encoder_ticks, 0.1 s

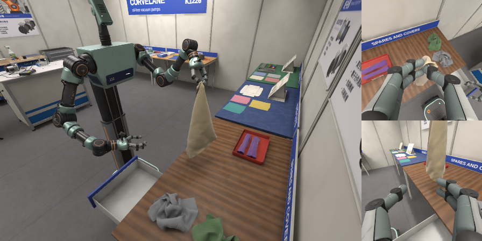R joints -13 29 94 110 -59 -4, 451 -192 1075, 46 87 -21, 89 -46 0, 59, tips 0 -39 146, 12 37 147, -12 38 146. L joints 56 -7 89 17 -105 76, 694 100 1396, 57 -39 -73, -50 -86 7, 0, tips 0 7 145, 12 -3 146, -12 -1 145. Torso joints 934. Base. Camera 1075 -698 1716, -46 70 -55, 84 54 -2
1897,2375,3123,3299,1377,2000,59,0,-39,146,12,37,147,-12,38,146,2683,1966,3055,2236,855,2913,0,0,7,145,12,-3,146,-12,-1,145,934,0,0,2048

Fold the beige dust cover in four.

1897,2375,3123,3299,1377,2000,59,0,-39,146,12,38,147,-12,38,146,2663,1993,3074,2293,881,2880,0,0,-18,129,12,17,135,-12,15,136,934,0,0,2048
